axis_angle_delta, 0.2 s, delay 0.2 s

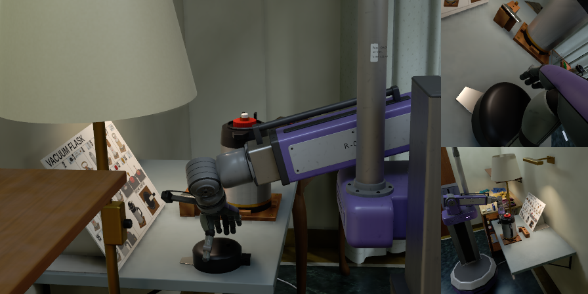R 128 492 42, -1 0 -100, 99 -17 -1, 93, tips 15 -25 115, 21 117 111, 4 119 114, -12 119 111, -29 114 88. Base. Camera -1295 340 694, 96 9 -28, 8 -100 -4

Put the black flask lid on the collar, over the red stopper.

position: 0.0 0.0 -1.2; thumb: 0.0 0.1 0.0; index: 0.0 -0.1 0.0; middle: 0.0 0.0 0.0; little: 0.0 0.0 0.0
